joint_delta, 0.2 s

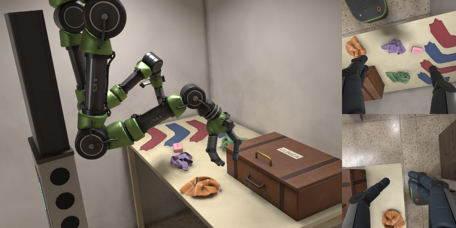R joints 19 -20 133 -4 -69 156, 372 -375 315, -2 -34 -94, -100 4 1, 39, tips 0 -29 146, 12 28 147, -12 28 147. L joints 1 -3 124 -37 -95 -120, 467 290 344, 14 0 -99, 34 94 5, 126, tips 0 75 145, 12 -74 147, -12 -74 147. Torso joints 831. Base. Camera -224 -1199 815, 42 85 -31, 88 -47 -9

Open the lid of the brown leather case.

R501500500501501499501t500500500i500500500m500500500 L499500501499499500500 B500556501
